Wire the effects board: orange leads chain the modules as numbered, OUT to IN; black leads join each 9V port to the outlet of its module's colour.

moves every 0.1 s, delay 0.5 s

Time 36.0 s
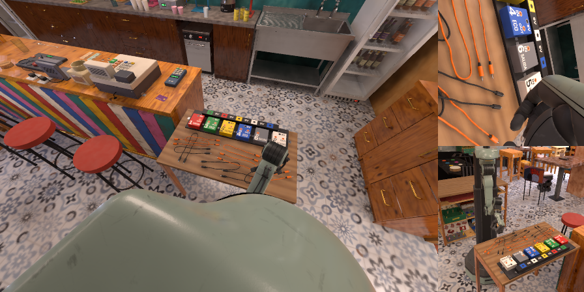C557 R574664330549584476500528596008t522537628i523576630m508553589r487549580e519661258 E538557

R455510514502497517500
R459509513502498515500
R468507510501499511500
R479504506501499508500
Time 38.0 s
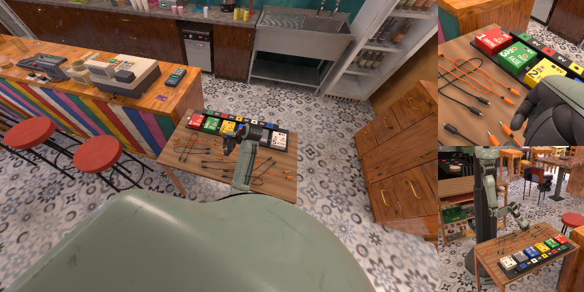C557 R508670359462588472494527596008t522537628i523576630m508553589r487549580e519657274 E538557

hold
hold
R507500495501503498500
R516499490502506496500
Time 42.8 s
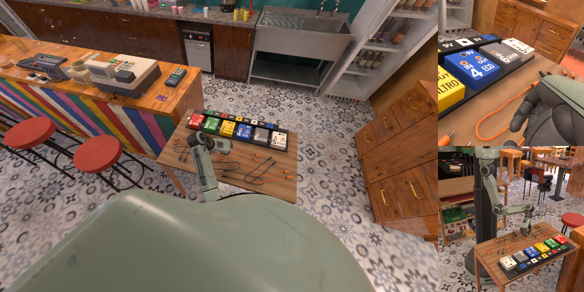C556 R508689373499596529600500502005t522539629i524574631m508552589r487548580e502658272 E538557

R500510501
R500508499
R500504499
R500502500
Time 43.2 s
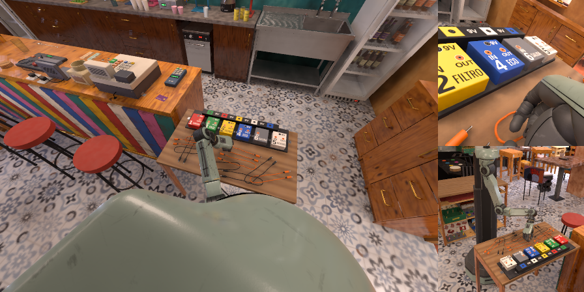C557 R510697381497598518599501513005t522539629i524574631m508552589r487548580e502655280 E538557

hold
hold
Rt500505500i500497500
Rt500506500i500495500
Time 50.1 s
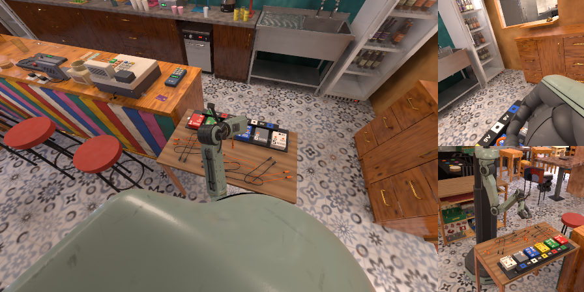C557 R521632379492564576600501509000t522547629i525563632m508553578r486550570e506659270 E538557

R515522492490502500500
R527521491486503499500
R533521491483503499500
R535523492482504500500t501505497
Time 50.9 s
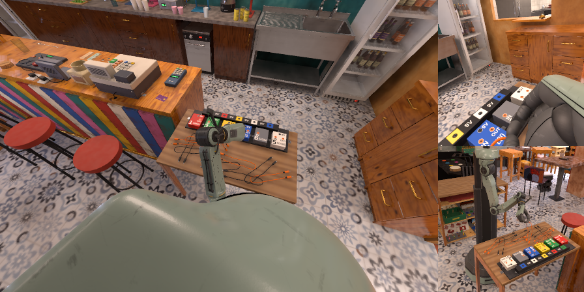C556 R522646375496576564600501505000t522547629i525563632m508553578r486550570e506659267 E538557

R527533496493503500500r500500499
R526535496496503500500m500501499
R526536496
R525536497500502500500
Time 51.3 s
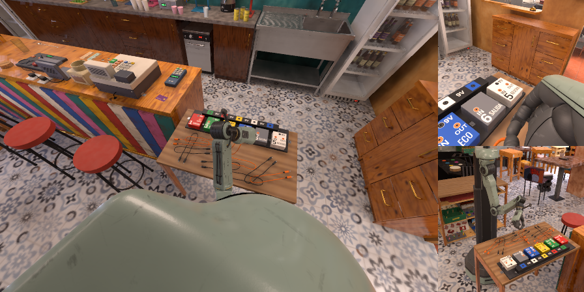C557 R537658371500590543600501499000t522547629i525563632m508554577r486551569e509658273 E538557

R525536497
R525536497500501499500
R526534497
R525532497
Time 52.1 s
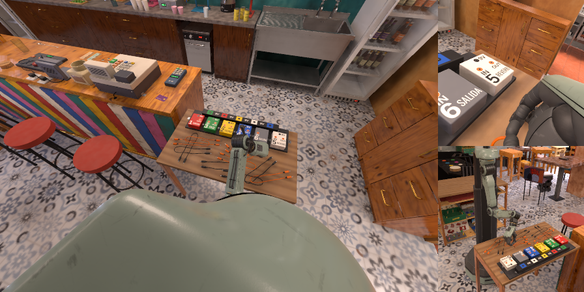C557 R561689368502594533600501492000t523547629i526563632m508554576r486551567e515660266 E538557

hold
R501500500t500505498i500495497
Rt500504498
Rm500499501r500500501
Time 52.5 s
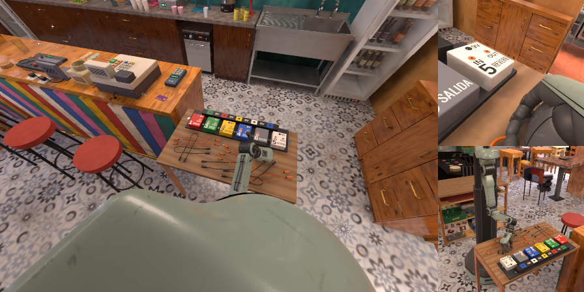C557 R570701367502594533600501492000t523547629i526563632m508554576r486551567e516660264 E538557

Rm500499502
hold
Rr500500501
Rt500497505i499504505m500500502r500499503
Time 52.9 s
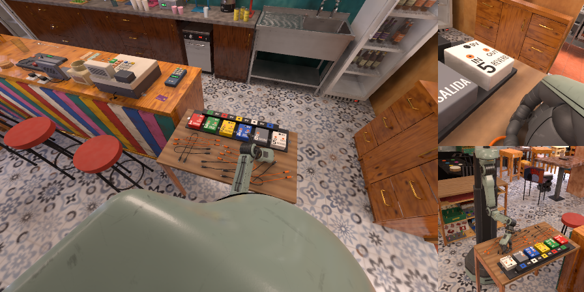C557 R571702367502594534600501492000t522547629i525563632m508554576r486551567e517660264 E538557

R500498500t499480515i496524515m500497505r500499506
R500497500t497469518i495539518m500499506r500499506
R500498500t493462514i495540513m499500507r500499507
R499504499t494464507i496537506m499501507r500499505
R500506499t498471502i497531500r500499504
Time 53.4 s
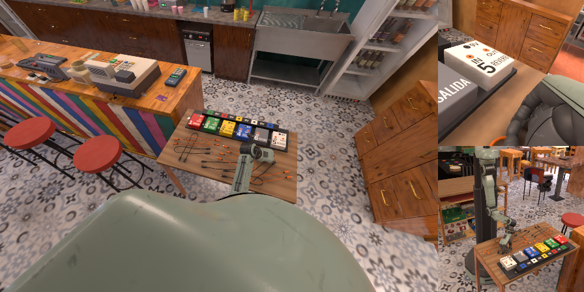C557 R571702367502594534600500492000t522547629i525563632m508553577r486551568e517660264 E538557

R500505500499500501500t501474499i499519498m500500503
R498502500t497481498i500499500
R498500500t498503500i501493501
R500498500t499518501i501486502m500500497r500500497
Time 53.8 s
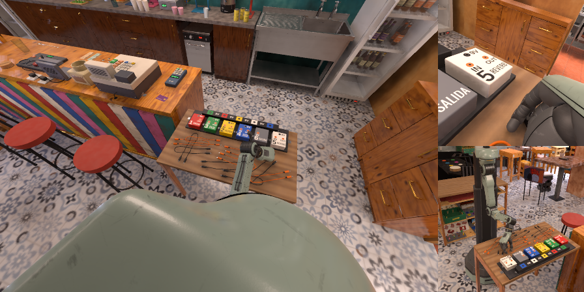C556 R572697368503594535600500492026t521524646i521587649m508552584r486550576e518660265 E538557

Rt500524501i501484501m500500496
Ri501488501r500500496
Rt500512500i500489500m500500496r500500497
Rt500503500i500495500m500500496r500500497
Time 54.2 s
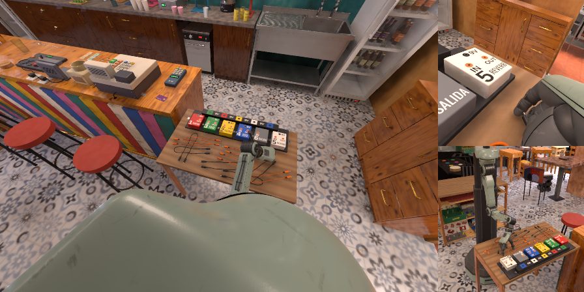C557 R571697367502594534600501492072t521494648i519617649m508552589r486549580e517660264 E538557

Rt500498500i500499499r500501497
Rt500494500i500504500m501500496r500501497
Rt500493500i500505500r500501497
Rt499489500i499508500m500501508r500499507
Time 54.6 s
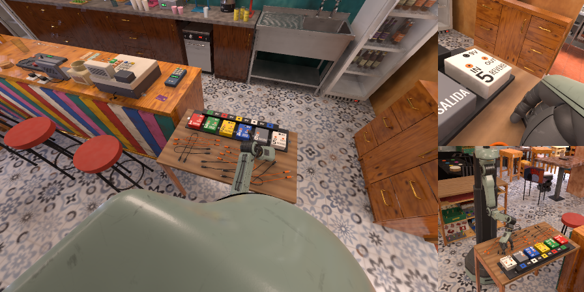C556 R571697367502594534600501492042t520515649i520600651m508552586r486549576e517660264 E538557

R500499500i499508500m500499509r500499507
R500497500t500496500i499507499m499501508r500499507
R500493500i500502500m500500503
R500490500
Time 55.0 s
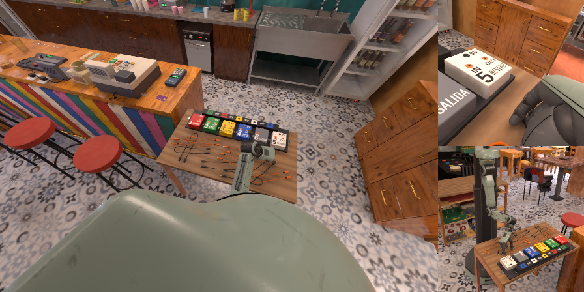C557 R571697367502594534600501492038t520517649i520597650m508552581r486550572e517660264 E538557

R500491500i500499500
R500494500i500499500
R500497500
hold
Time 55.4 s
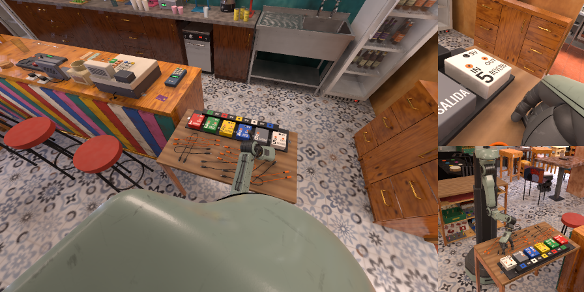C557 R571696367502594534600501492053t519507649i519605650m508552589r486549578e517660264 E538557

hold
R500495500t500501500i500499500
R499491500t500504499i500495498
R495486496500497502500t500507494i500492492
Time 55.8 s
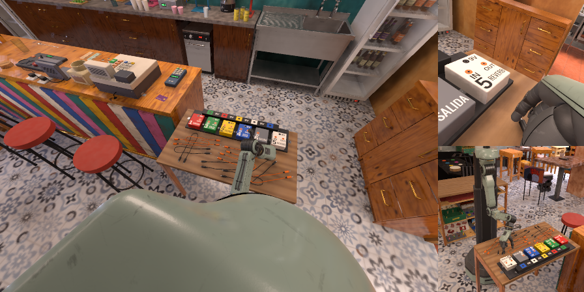C557 R571693367502594534600501492052t520507649i519605650m508552590r486548579e517660265 E538557

R489484490501493505500t501510486i501491487
R479486480501487509500t502511482i502491484
R470490472501482512500t502508486i503491488
R467493469501480513500t501507493i502491494
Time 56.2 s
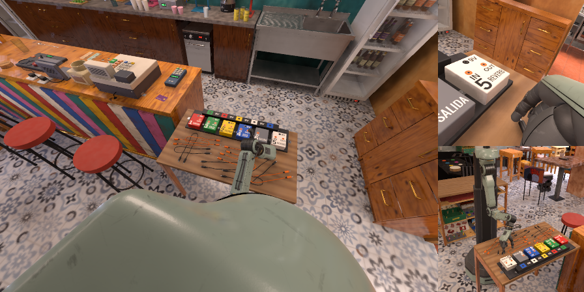C557 R571692367502594534600501492052t520508649i519605650m508552590r486548579e517660265 E538557

R467495470500480513500t500508497i501491498
R474497478499484511500t500509499i501490500
R483498486499489508500i500495500
R492499494499494504500t501505500i501495500
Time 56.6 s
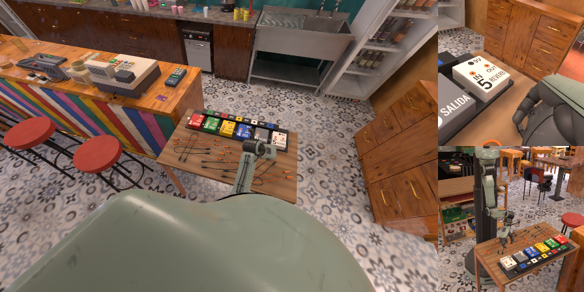C557 R565685362491593534600508503034t521520636i521592637m508552590r486548580e516661260 E538557

R498500498t500501501i500499500
Rt500497500i500496499m500500498r500500499
Rt500498500i500499500m499500500r501500500
Rt500502500
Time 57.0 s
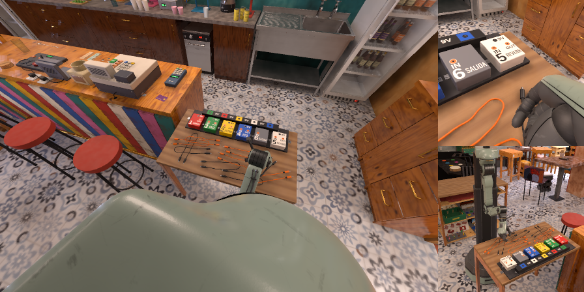C556 R551683350466590529592525530018t522529628i523581630m508552590r486548580e514662249 E538557

Rt500505500m500500501r500500501
R499500501t500502500i500502500
R493501506501498498500
R485502513502494496500
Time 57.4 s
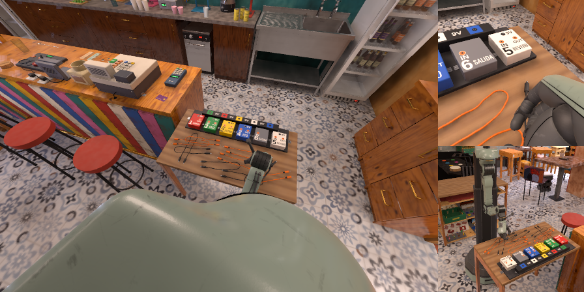C557 R549682348462589526589528534013t522533629i523577630m508552589r486548579e513662247 E538557

R472504523504490492500
R461504532507487489500
R456505535508485489500
R458505534508486490500
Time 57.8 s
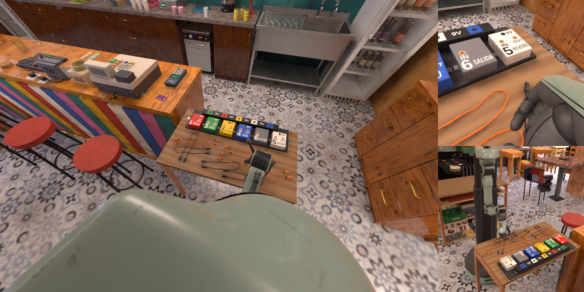C557 R548682348462589526589529534010t522535629i524576631m508552590r487548580e513662248 E538557

R469504526507489493500
R480503516506493496500
R490501508504496499500
hold
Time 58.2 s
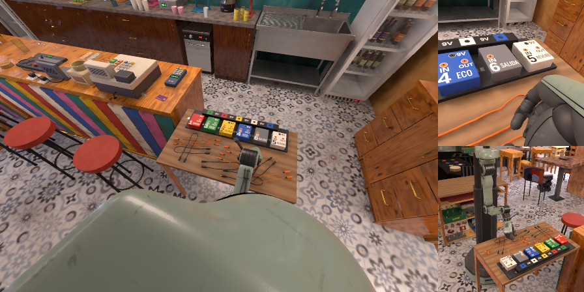C557 R537684358468591527586516548011t522534629i524578630m508552590r486548580e512662247 E538557

hold
hold
R498503503500500500500
R496507507
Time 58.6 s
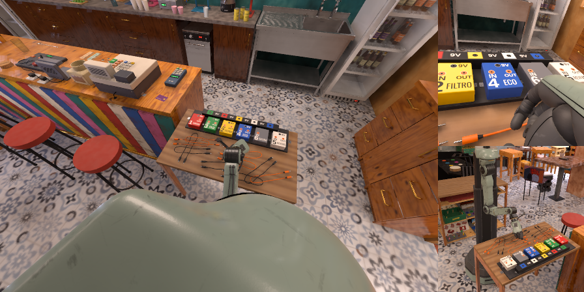C557 R523686369474592531578501563011t522534629i524578630m508552590r486548580e512662248 E538557

R493511514500499500500
R491515519
R490518520500499500500
R490518520500498500500
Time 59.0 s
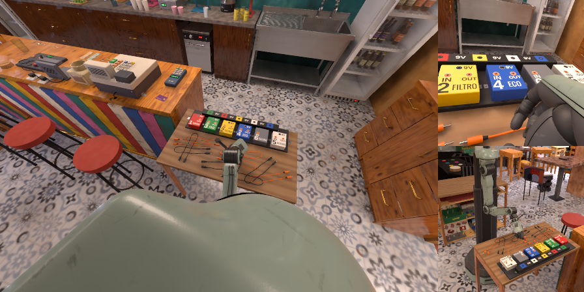C557 R523686370474591532577500564011t522534629i524578630m508552590r486548580e512662247 E538557

R492517515
R495514509
R498512504
R500510501
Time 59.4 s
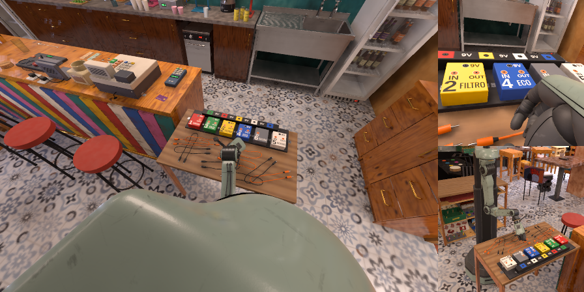C557 R520691375473591531577500564011t522534629i524578630m508552590r486548580e512662252 E538557

R500507500
R500505499
hold
hold
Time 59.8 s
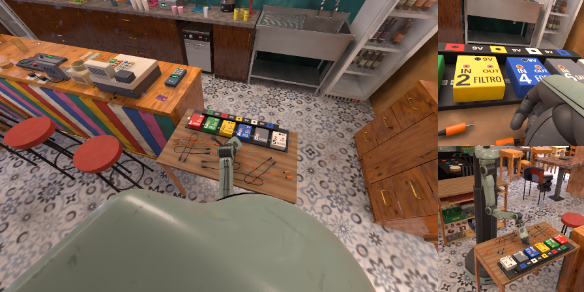C557 R516698382473591530575501566011t522534629i524578630m508552590r486548580e511662257 E538557

R500500500
hold
Rt500502500i500498500
Rt500505500i500495500
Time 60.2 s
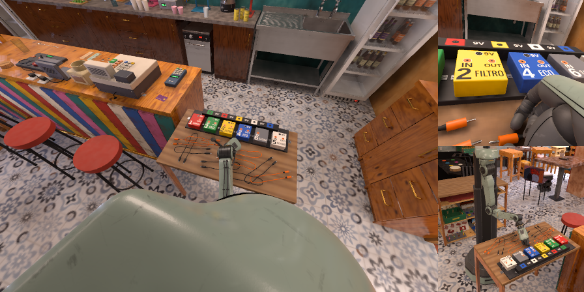C557 R516702382473591531575500566011t522534629i524578630m508552590r486548580e511662256 E538557

hold
Ri501495500
Ri501495500
Rt500501500i501495500
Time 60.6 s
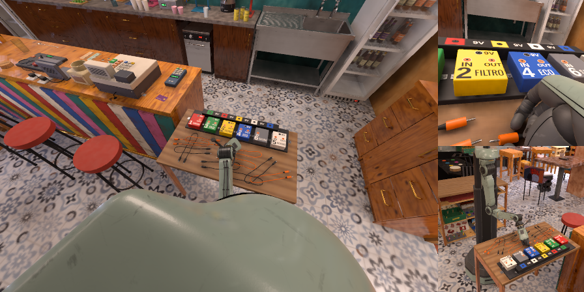C557 R516702382473591531575500566011t522534629i524578630m508552590r486548580e511662256 E538557

Rt500502500i500501500
Rt500504500
Rt500501499i500498499
Rt500502498i500494498m500500497r500500497
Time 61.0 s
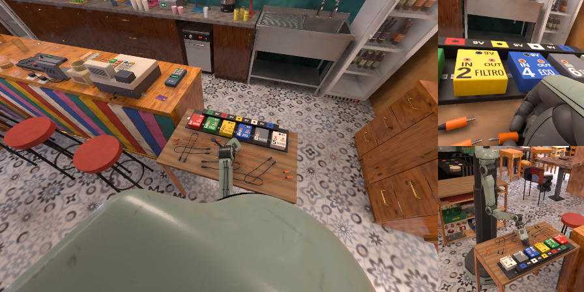C557 R516702382473591531575500566005t522539629i524573631m508552590r486548580e511662256 E538557

Rm500499496r500500496
hold
Rt500502499m500500496r500500497
Rm500500496r500500497
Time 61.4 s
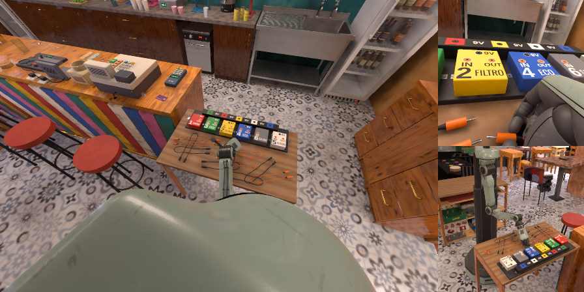C557 R516702382473591531575500566002t523541629i525571631m508552590r486548580e511662256 E538557

Ri500497499m500500496r500500497
Rm500500497r500501497
hold
Rt500503499m500501498r500501498
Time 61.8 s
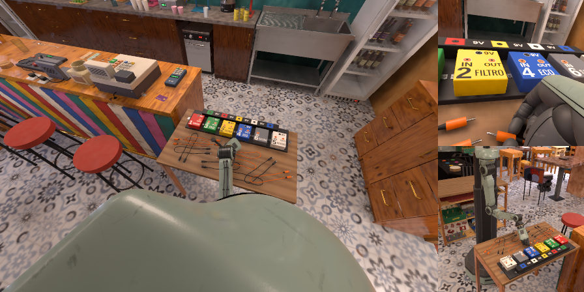C557 R516702382473591531575500566000t522541628i525568630m508551586r486549576e511662256 E538557

hold
hold
hold
hold
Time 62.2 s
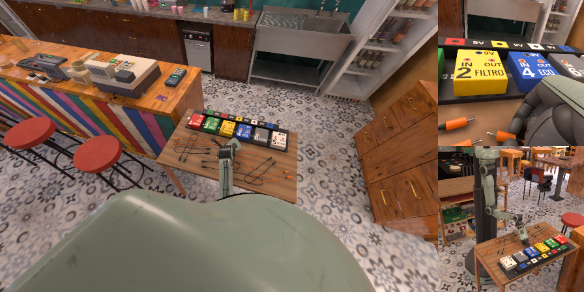C557 R516702382473591531575500566000t523541628i525567630m508552581r486549573e511662256 E538557

hold
R500496500
R501491500500499499500
R504483501499498498500
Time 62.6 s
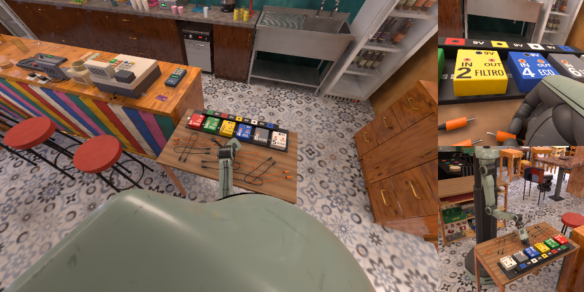C557 R516702382473591531575500566000t523541628i525567630m508553580r486550571e511662256 E538557

R509476502497496497500
R520472505493492492500
R530472507490487487500
R538475508488484484500t500504499i501496499m500501499r500501499
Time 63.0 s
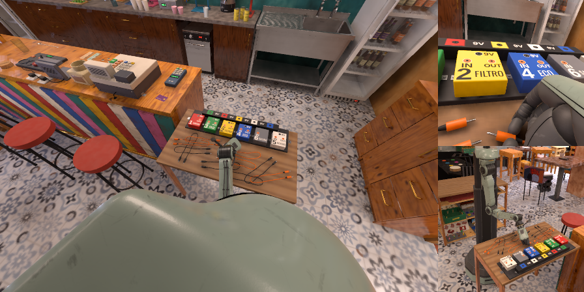C557 R516701382473591531575500566000t523541628i525567630m508553580r486550571e511662256 E538557

R542478508488482481500m500501498r500501498
R543480508489481479500t500505498i501495498m500501497r500501498
R542482507491480478500i501494497r500501498
R541484507493480478500t500506497
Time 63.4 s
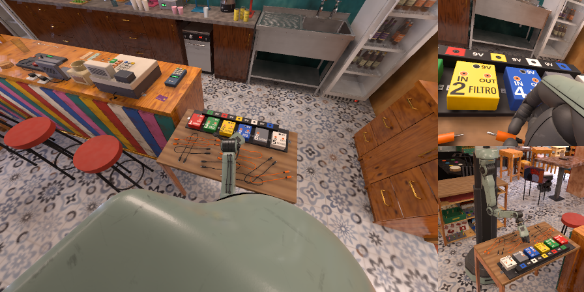C556 R523690384479595522568498573000t523541628i525567630m508553580r486550571e512661262 E538557

R541486506494481477500t500507497i501493496
R542487505496481477500r500500499
R541488504498480477500t500508497i501492496m500500499
R541488503500480477500
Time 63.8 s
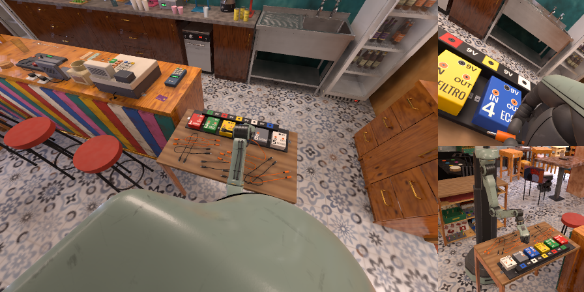C557 R542681386505600503545495589000t523542629i525567631m508554577r486551569e516657275 E538557

R541490503501480477500
R540492503502480478500
R539493502503481479500
R536494501505483482500
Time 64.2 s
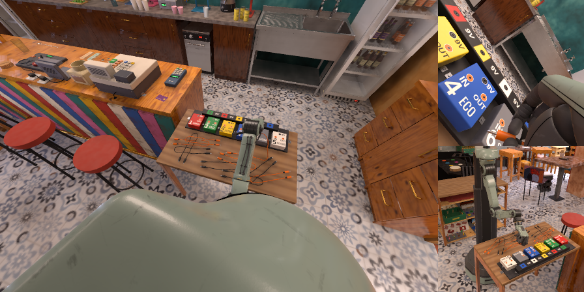C557 R562675389538592502514492599000t523542628i525567631m508554576r486552568e520655280 E538557

R532496501505485484500
R529497501505486485500
R526499501505487487500t500506497
R524501501505488488500i501493496
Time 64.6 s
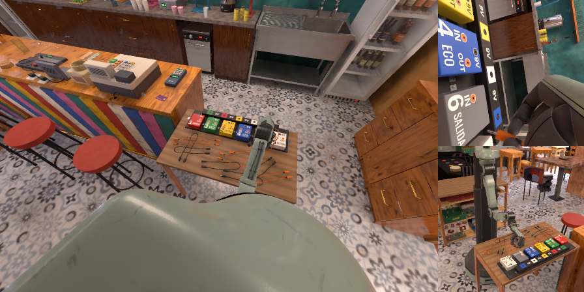C557 R581669391564575519480492598000t523542629i525567631m508554576r486551567e524656277 E538557

R524501501505489489500t500503498i501495497
R522501501505490490500t500503499m500500501r500500501
R518503500504491492500i501496498m500500502
R513503500503494494500r500499502
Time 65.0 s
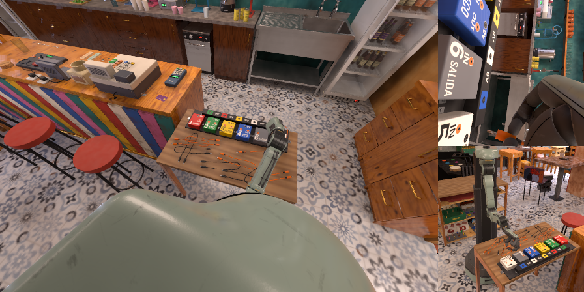C557 R596667393572556540457492590000t523542629i525567631m508554575r486551567e528657273 E538557

R506501501502497497500m500500502
hold
hold
hold
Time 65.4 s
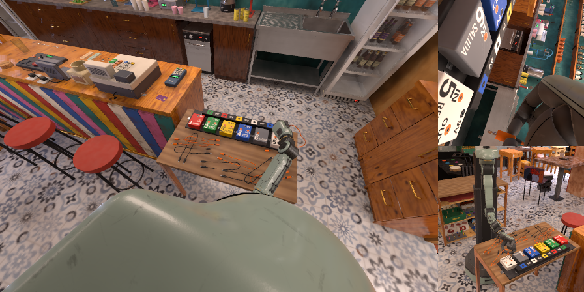C557 R605667394572541556442493581000t523542629i525567631m508554576r486551568e532656272 E538557

hold
hold
hold
R500506499500500499500
